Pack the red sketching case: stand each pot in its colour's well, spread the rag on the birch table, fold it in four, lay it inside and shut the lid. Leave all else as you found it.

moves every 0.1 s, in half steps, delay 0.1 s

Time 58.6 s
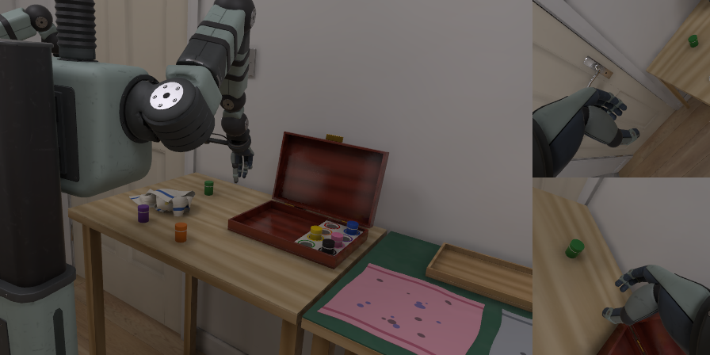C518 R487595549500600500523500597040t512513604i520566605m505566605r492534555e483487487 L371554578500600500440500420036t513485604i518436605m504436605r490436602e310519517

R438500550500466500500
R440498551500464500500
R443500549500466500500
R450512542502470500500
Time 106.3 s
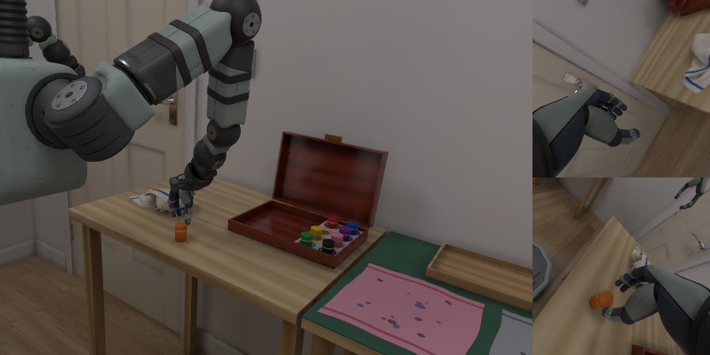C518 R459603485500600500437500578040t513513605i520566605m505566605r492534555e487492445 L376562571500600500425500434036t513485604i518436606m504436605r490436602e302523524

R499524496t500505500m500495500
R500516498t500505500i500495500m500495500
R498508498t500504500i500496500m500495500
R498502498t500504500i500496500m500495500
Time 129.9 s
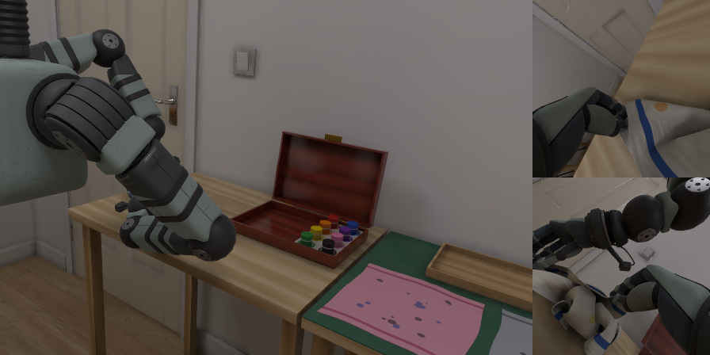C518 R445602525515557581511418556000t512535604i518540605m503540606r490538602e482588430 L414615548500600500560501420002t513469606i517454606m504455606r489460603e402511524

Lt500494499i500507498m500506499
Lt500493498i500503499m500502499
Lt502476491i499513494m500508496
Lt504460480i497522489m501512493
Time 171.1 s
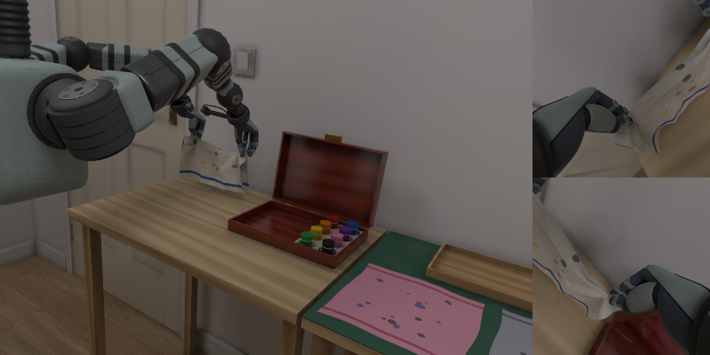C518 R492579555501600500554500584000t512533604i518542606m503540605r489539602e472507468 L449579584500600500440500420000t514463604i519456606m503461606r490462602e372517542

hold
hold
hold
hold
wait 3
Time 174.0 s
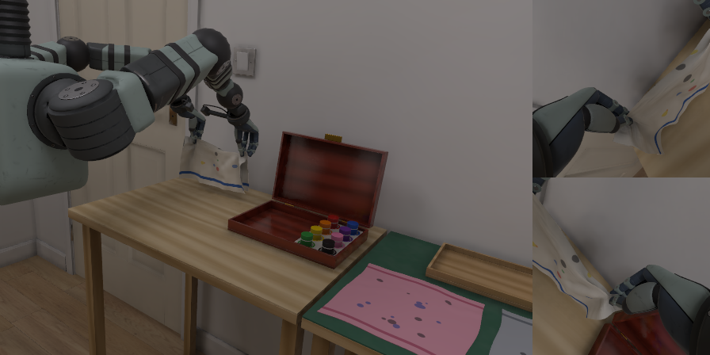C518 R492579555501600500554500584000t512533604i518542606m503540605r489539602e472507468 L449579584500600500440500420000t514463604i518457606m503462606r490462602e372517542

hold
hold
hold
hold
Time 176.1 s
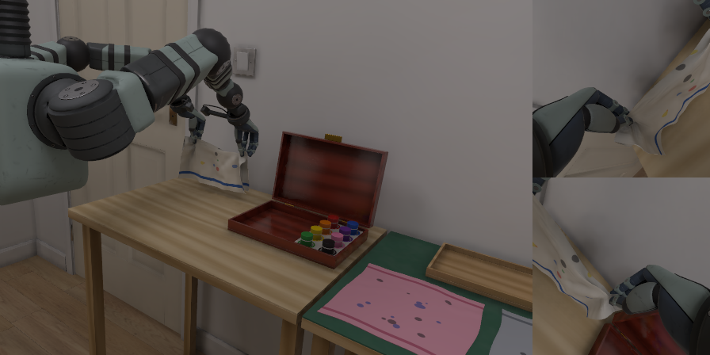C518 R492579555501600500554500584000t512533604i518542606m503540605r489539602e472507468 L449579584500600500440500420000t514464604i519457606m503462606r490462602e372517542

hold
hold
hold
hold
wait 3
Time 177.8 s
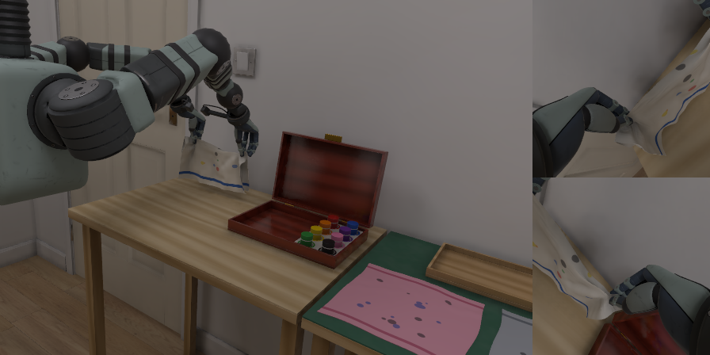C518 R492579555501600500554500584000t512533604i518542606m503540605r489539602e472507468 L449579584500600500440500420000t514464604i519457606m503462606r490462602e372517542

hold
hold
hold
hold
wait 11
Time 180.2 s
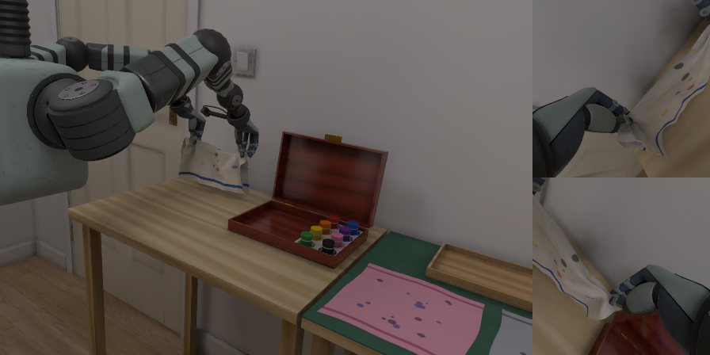C518 R492580555501600500553500585000t512533604i518542606m503540605r489539602e472507468 L449580584500600500438499422000t514463604i519457606m503462605r490462602e371517542

R499516496502492502500 L499518496502528500500
R499518494500492502500 L499518496502530498500
R499520492500492500500 L497518493500530498500
R493520491502492498500 L494520489500528498500
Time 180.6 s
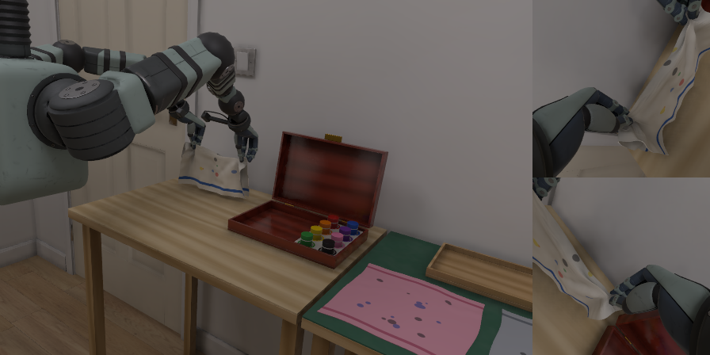C518 R492584554500600500548500587000t512533604i518542606m503540605r489539602e474508467 L449584584500600500423500436000t514463604i519457606m503462605r490462602e368520543

R484530473507492495500 L480532474503526494500e459532511
R472540452513490494500 L467540454508520487500
R458532438517494493500e540492466 L458532438509510483500
R452522429517498493500 L451520431509500483500
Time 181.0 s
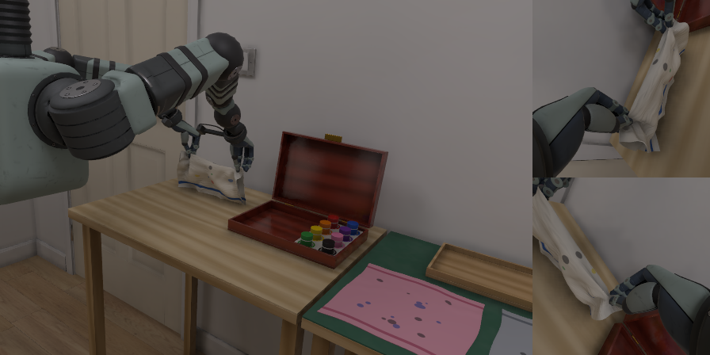C518 R487592547503600507542492590000t512533604i518542606m503540605r489539602e482507461 L444592577507600504412508453000t514463604i519457606m503462605r490462602e352527546

R452518425517500493500 L450518428509496483500
R454524427518500491500 L452526429509494483500
R455536431518500491500 L455536431509492481500
R458544438520502491500 L458544436510490479500
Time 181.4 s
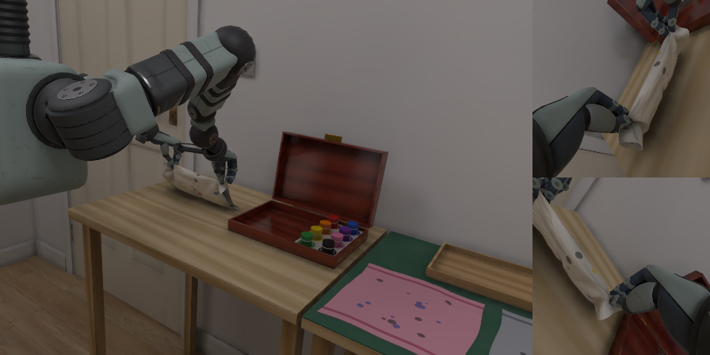C518 R477596534509598519541479589000t512533604i518542606m503540605r489539602e485505458 L435596563518598511415520451000t514464604i519457606m503462605r490462602e339531544

R463548445520502491500 L461546442511488482500
R466546449518502491500e500558522 L466544449511488482500
R471540456514502492500 L473540459509490485500
R476536465511502496500 L478534466506492491500
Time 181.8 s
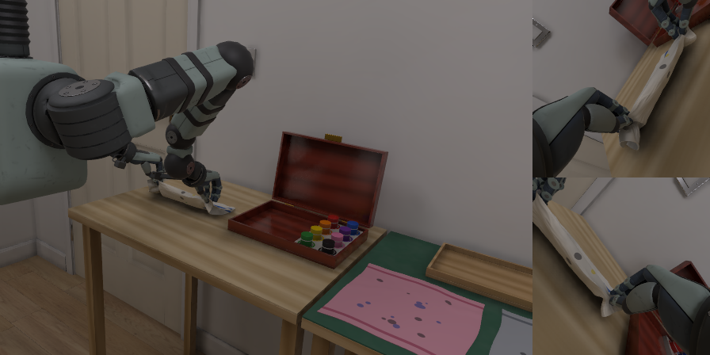C518 R469606522516593532541464584000t512533604i518542606m503540605r489539602e485514462 L427606551530593521423536447000t514464604i519457606m503462605r490462602e328541541

R482528473509502497500 L484526473505494493500
R487520480 L489520480503496494500
R494510489502502498500 L494510489503498496500
R497502495
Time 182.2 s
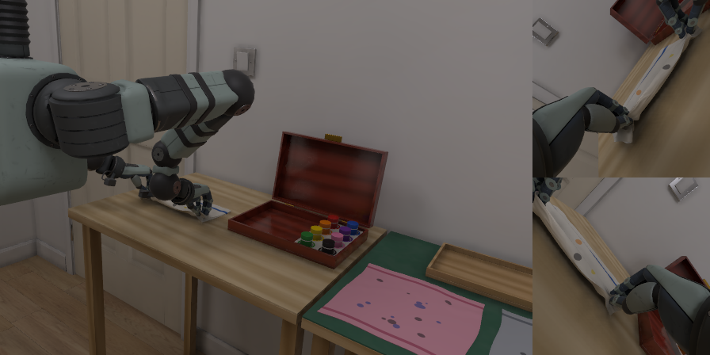C518 R465613516518591537541458581000t512533604i518542606m503540605r489539602e487528463 L422613545533591525428541444000t514463604i519457606m503462605r490462602e328550539

hold
hold
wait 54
Rt506537477i497476486m501489493r500501501 Lt505463475i496525486m501510493r500498500
R499496496t503520491i499492496m500501498r499509502 L499498496t502482490i498509495m500497498r499489501
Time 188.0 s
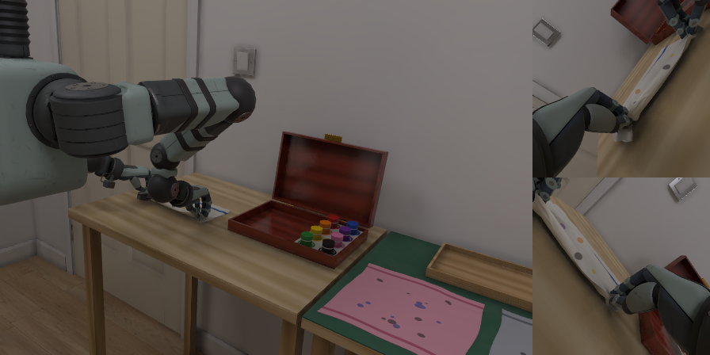C518 R465614516519591538541458581000t512533604i518542606m503540605r489539602e487528463 L422613545533591526428542445000t514463604i519457606m503462605r490462602e328550539

R499494496t501494499i500513501m500515500r499517501 L499496494t499509499i499488500m500484500r499481501
R497494493t500482501i500521500m500518501r500520500 L499494494t499522501i499483500m500476501r499480500
Rt500478501i499521499m500521500 L497494493t499528502i499483498m500477501r501487499
R497496493t500484501i499513499m500513500r501509499 L497496493t499519501i499488499r501491499
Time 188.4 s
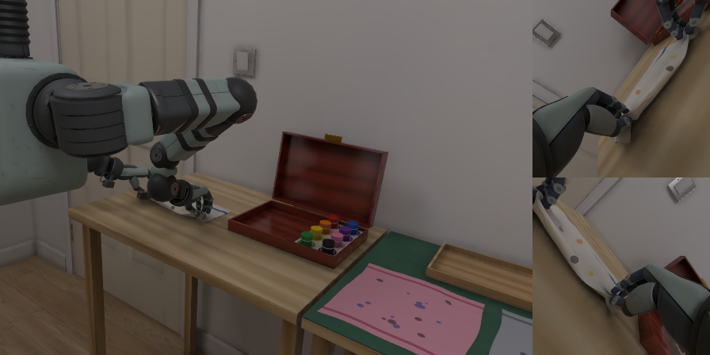C518 R465613515519591537541458581018t513524604i518556606m503555606r489556603e488529462 L422612544533591526428542445018t513474604i518443606m503444606r489443603e327550539

R495494493t500494500i499504500m500506500r501506499 L497496495t500507500i500496499m500495500
R497492493t500499500 L497494495m500499500
R497492493t500501500i500499500 L497492493t500499500m500501500
R495490493m500499500 L499488494r500499500
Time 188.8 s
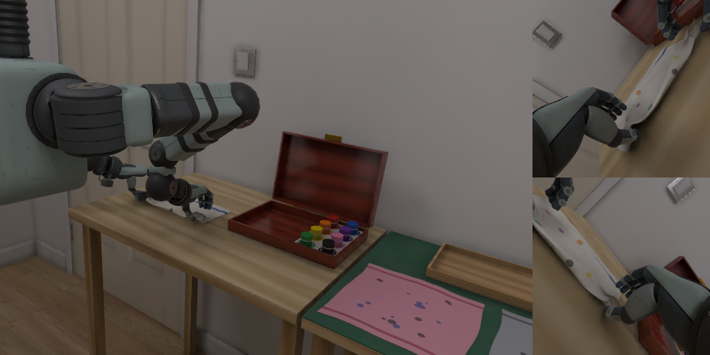C518 R464612515519591537541458581037t512514605i517564606m503564606r490563602e489531461 L422612544533591526428542445038t513486604i518436605m503435605r490437602e327549539

R497482495495500503500 L501482494495500503500e492484501
R500472498491500505500 L501474496492502509500e489470502
R502462498484500507500 L500468498492502513500e497450508
R506458499482500509500e514452478 L500462500489502516500e510436512
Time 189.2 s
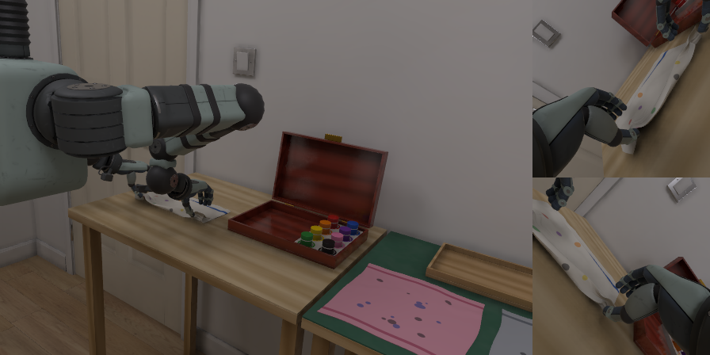C518 R464608514517592534542462582036t513515605i517563605m503564606r490564602e491530459 L422608543531592523427538444036t513485604i518436605m503436605r490436602e325546539

R508460499480496509500e522458467 L497462506489504518500e516434513
R514468498483486505500 L493464517491510519500
R518472501485476504500 L492468525493518519500
R520476503487470502500 L491476529495526517500
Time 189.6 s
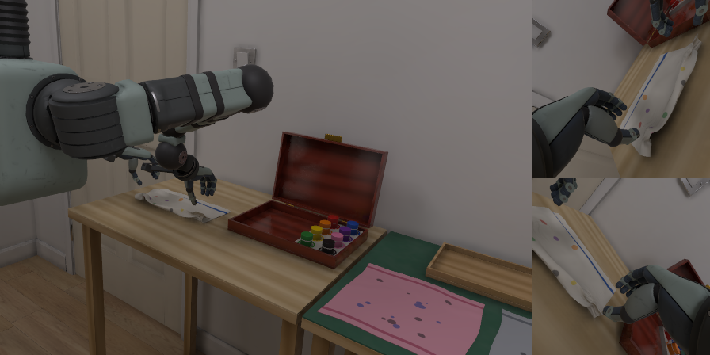C518 R466600514510597520537478590036t513515605i517563605m503564606r490564602e498519448 L421599546520597513419524446036t513485604i518436605m503436605r490436602e326531541

R521478506490468500500 L490480533496530513500
R525482506490466500500 L492482535496532513500
R527484507490466500500 L491482537496530513500
R530486505490468500500 L493482537496530513500
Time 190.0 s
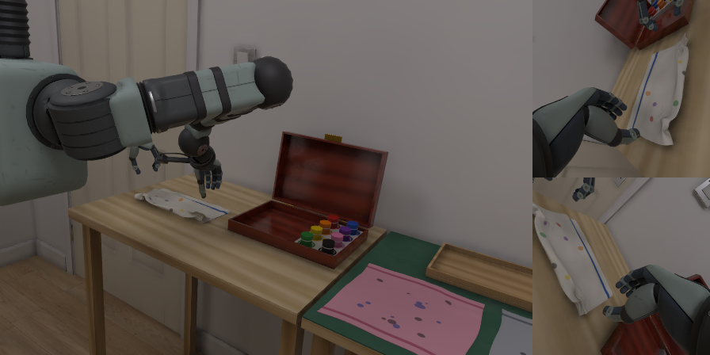C518 R470596516505599515517485597036t513515605i517563605m503564606r490564602e503517439 L419595552512599507408514463036t513485604i518436605m503436605r490436602e324528540

R530486505488468500500 L494482535496530511500
R527486507487466502500 L492482533496530511500
R525484506489468502500 L493484529496526510500
R526486504490470500500 L495488519497518508500
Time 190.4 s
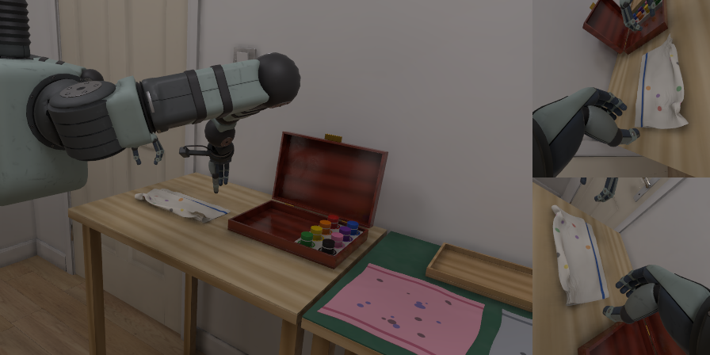C518 R477593518501600506489494599036t513515605i517563605m503564606r490564602e505514433 L417591562503600501401503487036t513485604i518436605m503436605r490436602e328523541

R522488504492474501500 L496492510499510504500
R516490503494480501500 L499494504500504502500
R510492500496488499500
R504496499498494500500 L498498498500500500500
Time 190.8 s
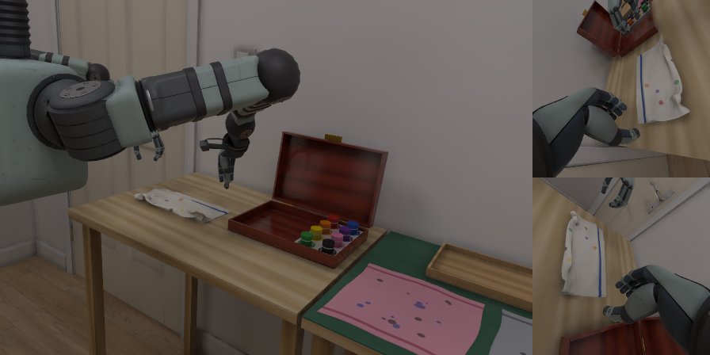C518 R482590519500600501471499596036t513515605i517563605m503564606r490564602e505513433 L416590564500600500400500494036t513485604i518436605m503436605r490436602e330522541

hold
hold
R487502502500496500500 L512502492500506500500
R473504505500488500500 L527506486500512500500
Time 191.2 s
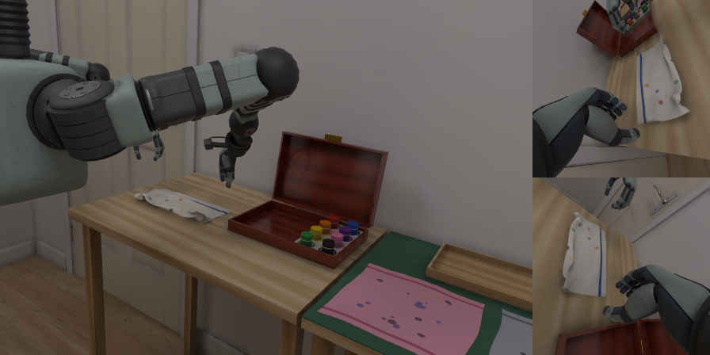C518 R482590519500600500470500595036t513515605i517563605m503564606r490564602e505513434 L416590564500600500400500494036t513485604i518436605m503436605r490436602e330522541

R458508511500480500500e494514525 L540510481502520500500
R447512515500474500500e488516536 L551510474502526500500e554506516
R438514518500468500500 L560512470500530500500
R434514519500466500500 L562514470500532500500
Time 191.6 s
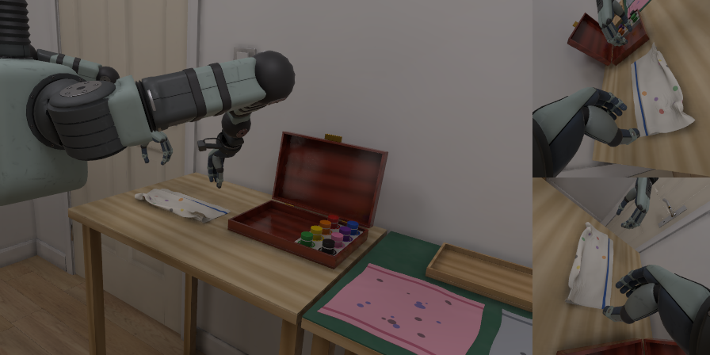C518 R472593522500600500454500589036t513515605i517563605m503564606r490564602e502515441 L426592560500600500401500511036t513485604i518436605m503436605r490436602e342522544

R432514519500468500500 L562514470500532500500
R430514518500468500500 L564514469500532500500
R432514519500466500500 L562516468500532500500
R436516519502466500500 L556518471500532500500
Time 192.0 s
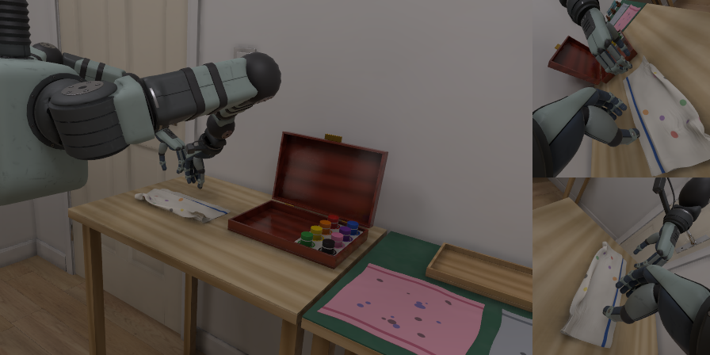C518 R457596527500600500433500574036t513515605i517563605m503564606r490564602e495516453 L441596554500600500407500536036t513485604i518436605m503436605r490436602e359522545

R442520516502468500500 L549526476500528498500
R451528512500470500500 L542536479500522498500
R464550508500482500500 L532550481500514500500
R477568506e481554527 L523558486502508500500
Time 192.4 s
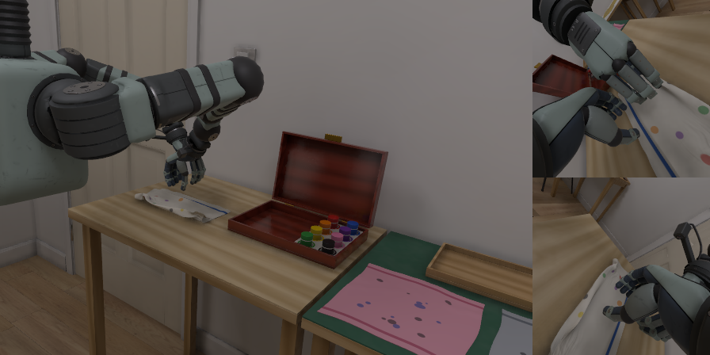C518 R446601530500600500418500557036t513515605i517563605m503564606r490564602e489519460 L450602549500600500415500552036t513485604i518436605m503436605r490436602e370525544

R489562502e491552517 L513554494
R496546499 L505544497
R498530498500500500500 L498530498
R498518498 L496520497e506522499
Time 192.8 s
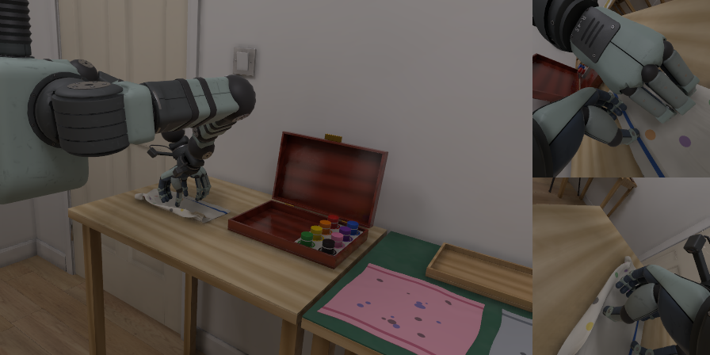C518 R443614532500600500417500555036t513515605i517563605m503564606r490564602e486528464 L454613548500600500417500555036t513485604i518436605m503436605r490436602e377532542

R498506498 L498506498e502518498
Le504512501
Rm500501500
hold
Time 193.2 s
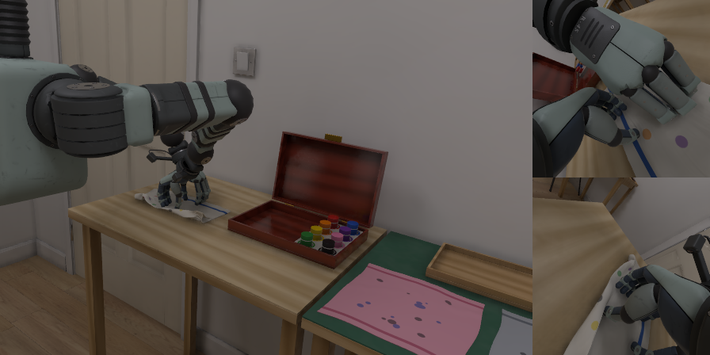C518 R443616531500600500417500555035t512515605i517563605m503563605r490564602e485530464 L454616548500600501417500555036t513485604i518436605m503437605r490436602e377534542

hold
R500504498m500501500 L498504498
Lt500499500
hold
Ri501501500 Li499500501m500499501
Rm500502500
hold
L498506500
Ri500501501m500501501
Li500499500
Rt500502500i500499501m500500501r500499500 Lt500498500i500504500m500501500r500502500
Rt500505500i500496500m500496500r500495500 L498506500500500502500t500495500i500507500m500505500r500505500
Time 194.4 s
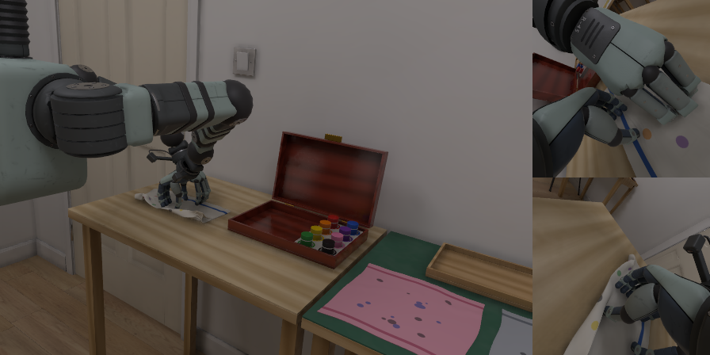C518 R443616532500600500417500555036t513515605i518563606m503564605r490564602e485530465 L454616548501600500417500555036t513485604i517437606m503437605r490436602e377535542

Rt500505500i500493500m500495500
Rt500505500m500495500r500495500 Lt500495500i500508499m500505500r500505500
R503506496t500505500i500493500m500495500r500496500 L496506499t499495500i500508499m500505500r500505500
Rt500505500i500493500m500495500r500496500 Li500507500m500505500r500505500
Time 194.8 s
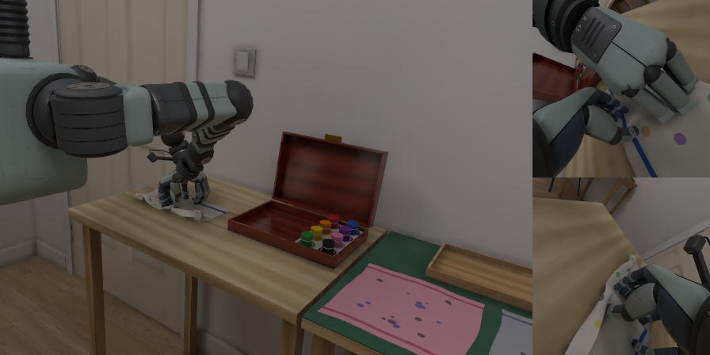C518 R442616532500600501417499555025t512520605i518557606m503558605r490558602e485530464 L454616548500600500417500555024t513481605i517445605m503443605r490442602e377535542

Rt500505500i500492499m500495500r500496500 Lt499495500i500505500m500505500r500505500
Rt500505500i500492499m500495500r500496500 Lt500495500i500506500m500505500r500505500
Rt500505500i500493500m500495500r500496500 Lt500494500i500507500m500505500r500505500
Rt500506500i500495500m500495500r500496500 Lt500494500i500506500m500505500r500505500
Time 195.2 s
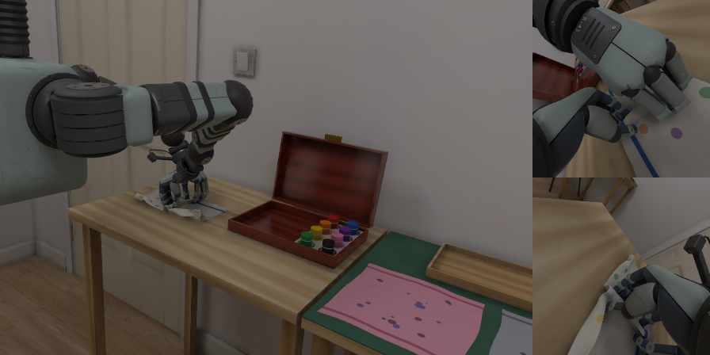C518 R443616532500600500417500555014t512525605i518550605m503553605r490554602e485530465 L454616548500600500417500555015t513477605i517451606m503449605r490448602e377535542

Rt500506500i500494500m500495500r500496500 Lt500494500i500507499m500505500r500505500
Rt500506500i500493499m500495500r500496500 Lt500493500i500508499m500505500r500505500
Rt500508499i500492498m500495500r500496500 Lt500492499m500505500r500505500
Rt500503499i500497499m500494500r500496500 Lt500495499i500506498m500505500r500505500
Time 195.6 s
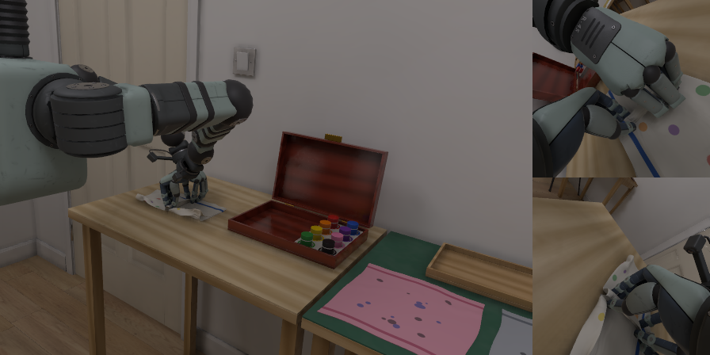C518 R443616532500600500417500555006t512527606i518545606m503547606r490549602e485530464 L454616548500600500417500555005t513473606i518457606m503454605r490454602e377535542

Rm500494500r500495500 Lt500497499m500505500r500505500
Rm500493499r500495500 Li500501500m500505500r500505500
Rt500505499i499499500m500498499r500495500 Lt501487496i499504498m500502498r500504500
Rt502521493i499490496m501495497r500494500 Lt503470488i498513494m501506496
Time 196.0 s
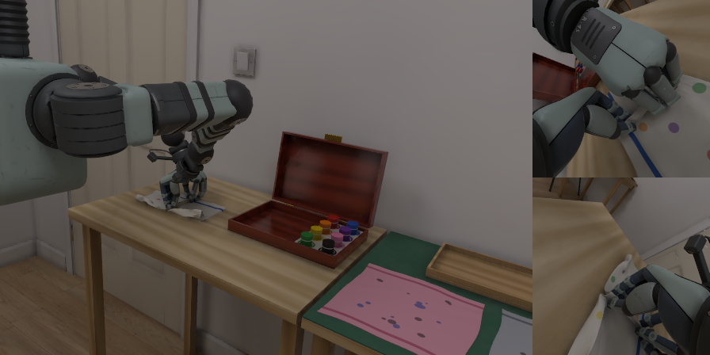C518 R443616532500600501417500555002t512528605i518543605m503542606r490544602e485530465 L454616548500600500417500555002t513474606i518460605m503459606r489460603e378534542

Rt505535482i498482491m501491494 Lt506457476i497522487m501509493
Rt507543472i497475485m501487492 Lt507455471i497524485m501511493
hold
hold
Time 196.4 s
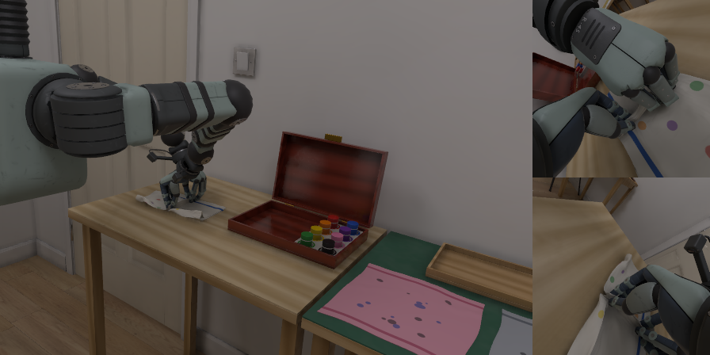C518 R443616532500600500417500555000t512531605i518542605m503542605r490539602e485530465 L454616548500600500417500555000t513471605i518460605m504460604r489461602e377534542

Lt507456472
Rm501486492
Lm501511494
hold
hold
Rt508542472
Li496526484
hold
hold
Ri497474485
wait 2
Lt506455471m502511493
hold
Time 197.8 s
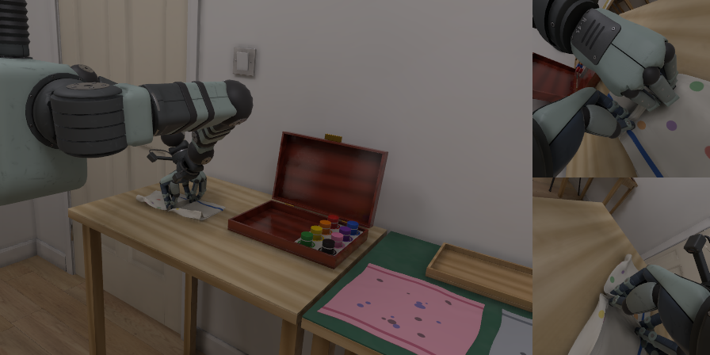C518 R443616532500600500417500555000t512531604i518542606m503542605r490538602e485530465 L454616548500600500417500555000t513471605i518460605m503460604r490462602e377534542

hold
hold
hold
Lm502511494
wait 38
R501492496 L496494499
R498476498 L496478501
R496454499 L496454501
R494436497m502486492 L492434501
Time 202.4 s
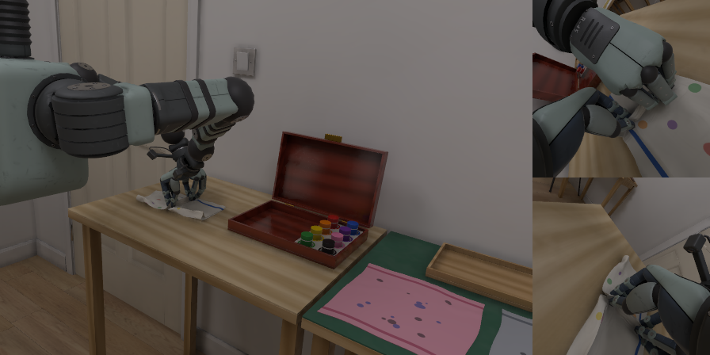C518 R443613532500600500417500555000t512532604i518542606m503542605r490538602e486529464 L453613548500600500417500555000t513471605i518460605m503460604r490462602e377533542

R490420500 L489418502
R485412504 L487412506
R476412510 L478412512500496500500
R468418519500502500500t508542472 L470416519500492500500
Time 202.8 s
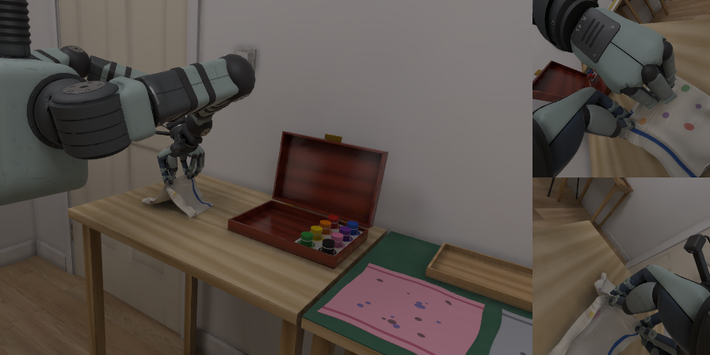C518 R439593534500600500417500555000t512532604i518542606m503542606r490538602e484515463 L450592550500600500416500554000t513470605i518459605m503460605r490462602e370520543

R464432520e474474512 L468430521500490500500
R466448518500502500500e475486514 L468446519500490500500
R475464514 L477464514500494500500
R484476509500502500500 L486476510500496500500
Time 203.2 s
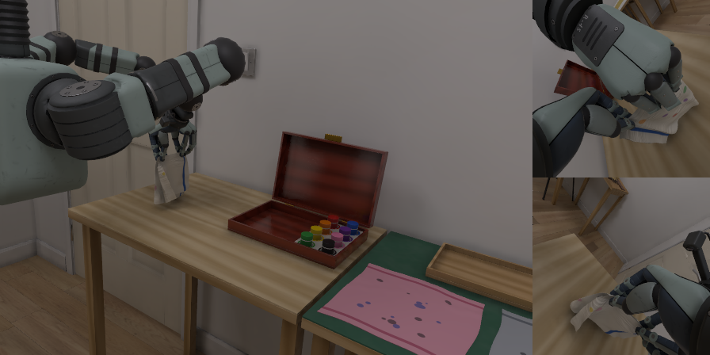C518 R432581539500600500417500556000t512532604i518542606m503542606r490538602e479510465 L444580554501600500413500549000t513471605i518459605m503460605r490462602e362513543

R491488503 L493488503
hold
hold
hold
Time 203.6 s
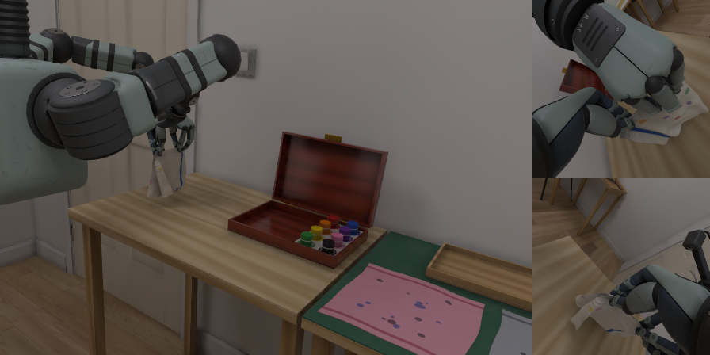C518 R431579539500600500418500557000t512532604i518542606m503542606r490538602e478509465 L443579555500600500412500548000t513471605i518459605m503460605r490462602e361513543

hold
hold
hold
hold
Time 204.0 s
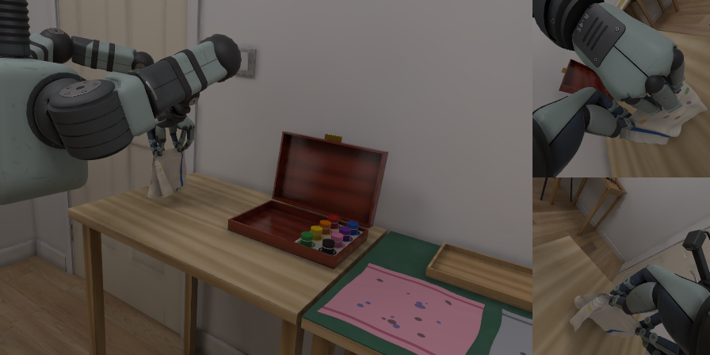C518 R431579539500600500418500557000t512532604i518542606m503542606r490538602e478509465 L443579555500600500412500548000t513471605i518459605m503460605r490462602e361513543

hold
hold
hold
hold
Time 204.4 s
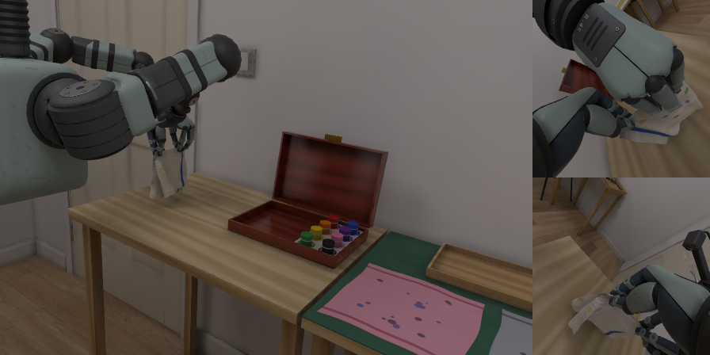C518 R431579539500600500418500557000t512532604i518542606m503542606r490538602e478509465 L443579555500600500412500548000t513471605i518459605m503460605r490462602e361513543

hold
hold
hold
hold
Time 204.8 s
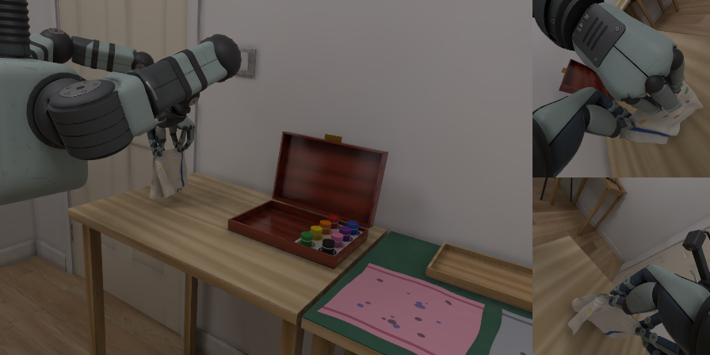C518 R431579539500600500418500557000t512532604i518542606m503542606r490538602e478509465 L443579555500600500412500548000t513471605i518459605m503460605r490462602e361513543

hold
hold
R499500496 L498500498
R495510491 L495510495
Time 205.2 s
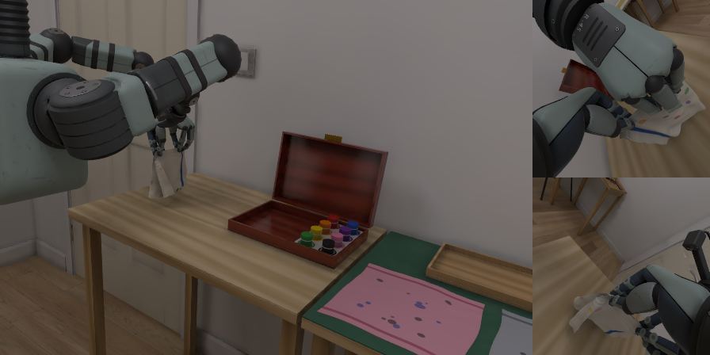C518 R431579539500600500418500557000t512532604i518542606m503542606r490538602e478509465 L443579555500600500412500548000t513471605i518459605m503460605r490462602e361513543

R492524486 L492524490
R491542484502500502500 L488542486e495528507
R495556483 L494554487502500502500e501534508
R525550496505500507500 L525548498501500504500
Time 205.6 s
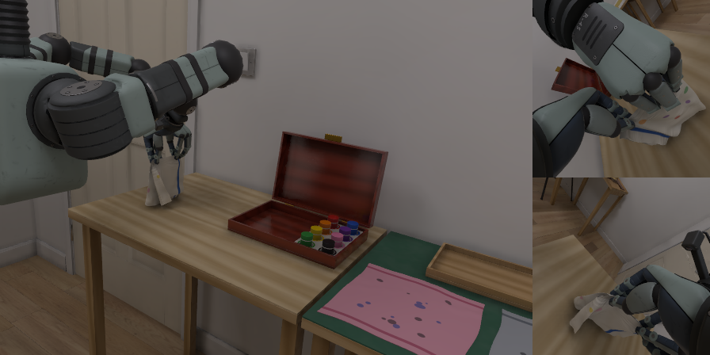C518 R430588537499600501418499557000t512532604i518542606m503542606r490538602e480514466 L441588553500600500412499548000t513470605i518459605m503460605r490462602e359517544

R558534506508500512500 L557534508503500505500
R578522493509500516500 L576522495505500507500
R581516476511500516500 L577514475505500507500
R574518460513500517500 L570516459505500507500
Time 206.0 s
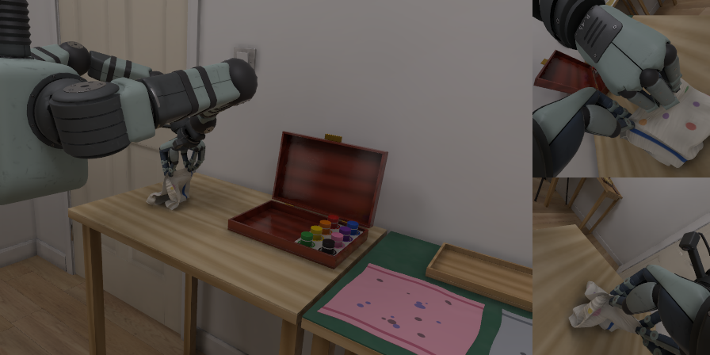C518 R444594536489599508418486556000t512532604i518542606m503542606r490538602e490521459 L455594552495600503412494548000t513470605i518459605m503460605r490462602e377520541

R565524452511500516500 L563524454505500507500
R561536454511500518500 L559536453505500507500
R558546459513500519500e540558448 L554544457505500507500
R551548464513500519500e530562455 L547546464503500507500m502512493
